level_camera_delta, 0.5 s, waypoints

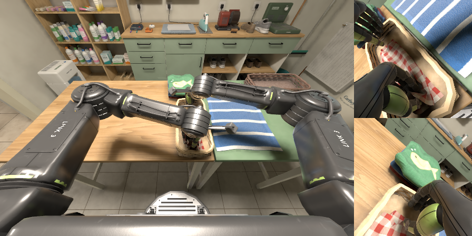R 61 426 448, -1 100 6, -8 -6 100, 24, tips 15 27 124, 21 66 126, 4 66 125, -12 67 121, -28 68 109. L 70 453 244, -2 98 -21, -10 -21 -97, 13, tips 15 -33 125, 21 -60 125, 4 -61 125, -13 -61 122, -28 -63 110. Base. Head 0 50. Camera 479, 0 77 64, 100 0 0

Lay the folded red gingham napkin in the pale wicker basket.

R526453505495500499500t500500500i500500500m500500500r500500500l500500500 L500499499492497501505t500503500i500494501m500498500r500497500l500497500 B500500500
